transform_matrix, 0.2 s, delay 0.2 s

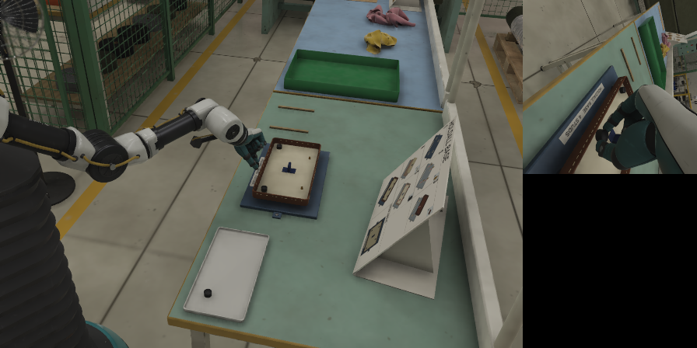R 696 -197 886, 32 -32 -89, 70 71 0, 5, tips 16 31 124, 16 60 126, 6 44 67, -10 41 60, -21 40 54. Base. Camera -74 -1078 1687, 54 60 -58, 75 -66 3
matrix: -0.633 0.704 0.323 0.696 0.629 0.711 -0.316 -0.197 -0.452 0.003 -0.892 0.886; gripper: 0.005; thumb: 0.016 0.031 0.124; index: 0.016 0.060 0.126; middle: 0.006 0.044 0.067; ring: -0.010 0.041 0.060; little: -0.021 0.040 0.054
base: 0.000 0.000 0.000

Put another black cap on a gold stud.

matrix: -0.632 0.704 0.324 0.696 0.629 0.711 -0.316 -0.198 -0.453 0.004 -0.892 0.886; gripper: 0.000; thumb: 0.017 0.038 0.123; index: 0.017 0.054 0.124; ring: -0.011 0.042 0.059
base: 0.043 -0.008 0.002
